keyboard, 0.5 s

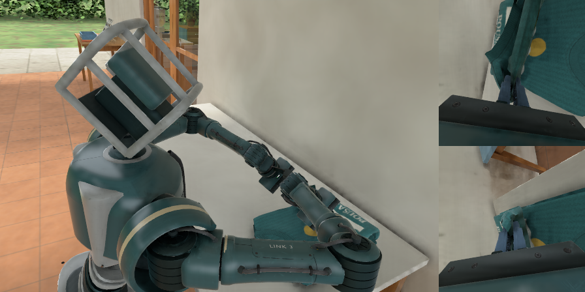R 380 590 691, 73 68 6, -62 71 -32, 8. L 287 590 863, 71 69 14, -62 70 -35, 8. Base. Camera 757, 3 45 89, 100 -6 0

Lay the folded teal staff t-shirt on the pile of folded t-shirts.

R> a3 f4 s2 x3 L> a3 f5 s2 x2
